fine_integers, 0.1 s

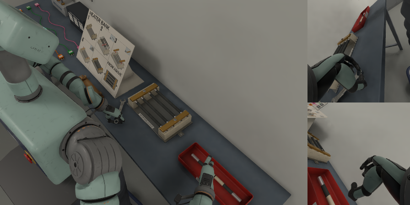R 319 -395 144, 62 25 -74, 69 27 67, 28, tips 13 11 90, 13 67 92, 5 36 63. L 283 72 18, 3 -3 -100, -62 78 -4, 7, tips 15 -24 91, 16 -51 92, 5 -37 54. Base. Camera -108 -540 1011, 46 44 -77, 68 -74 -1
31871,-39482,14375,14699,21515,8310,2815,1288,1105,9044,1295,6726,9157,539,3632,6259,28339,7236,1770,-10282,29535,-645,679,1467,-2436,9071,1616,-5094,9217,541,-3656,5438,0,0,0

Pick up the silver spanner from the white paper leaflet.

31870,-39484,14373,14701,21515,8311,2791,1297,1060,9111,1281,6735,9159,540,3633,6269,28974,7677,5646,-10262,29540,-626,0,1540,-3323,8699,1711,-4147,8743,541,-3757,5338,3,13,2
